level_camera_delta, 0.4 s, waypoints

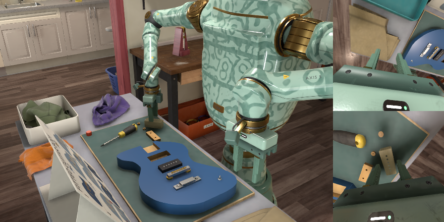R -83 668 1302, 0 100 0, 32 0 95, 45. L 175 469 614, 0 100 0, -59 0 81, 46. Base. Camera 733, -1 44 90, 100 3 0

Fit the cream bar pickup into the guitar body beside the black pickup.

R501516500500500500500 L500500500500500500500 B500500500
